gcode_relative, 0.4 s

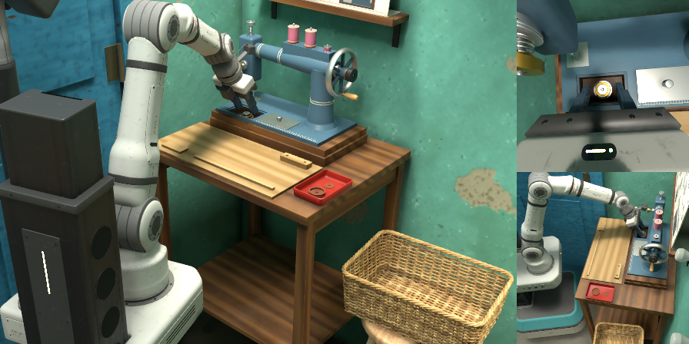R 653 -2 69, 48 -14 -86, -29 -96 -1, 48. Base. Camera -974 -716 793, 82 34 -46, 39 -92 1

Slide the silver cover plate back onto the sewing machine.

G91 G1 X-16.8 Y-43.0 Z21.9 A0.0 B0.0 C0.0 S26.0
